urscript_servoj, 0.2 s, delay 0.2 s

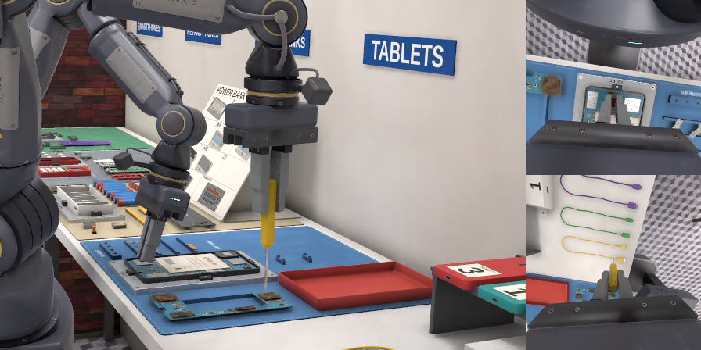R joints 41 -2 22 94 -18 82 -123, 348 -402 1075, 0 0 -100, -96 -27 0, 15. L joints -29 34 3 110 -11 59 46, 320 23 897, -26 -2 -96, -7 100 0, 7. Torso joints 471. Base. Camera -86 -1355 1301, 40 90 -18, 92 -40 4
servoj([0.7078, -0.0382, 0.3810, 1.6354, -0.3218, 1.4284, -2.1434]) # right
rq_move(220) # right
servoj([-0.5012, 0.5965, 0.0604, 1.9243, -0.1873, 1.0327, 0.8080]) # left
rq_move(238) # left
set_torso([0.471])
set_base([0.000, 0.000, 0.0000])

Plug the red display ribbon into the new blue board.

rq_move(255) # right
servoj([-0.5102, 0.6232, 0.0719, 1.9333, -0.2045, 1.0049, 0.7815]) # left
rq_move(255) # left
